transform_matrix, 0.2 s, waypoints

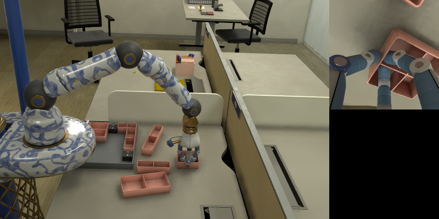R 594 119 783, 0 0 -100, -2 100 0, 7, tips 0 -14 147, 6 4 147, -12 7 147. Base. Camera 519 -1142 1664, -2 89 -45, 100 4 4
matrix: -1.000 -0.024 0.002 0.594 -0.024 1.000 0.002 0.119 -0.002 0.002 -1.000 0.783; gripper: 0.007; thumb: 0.000 -0.014 0.147; index: 0.006 0.004 0.147; middle: -0.012 0.007 0.147
base: 0.000 0.000 0.000

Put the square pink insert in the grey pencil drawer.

gripper: 0.000; thumb: 0.000 -0.005 0.143; index: -0.003 -0.002 0.140; middle: -0.001 0.000 0.141
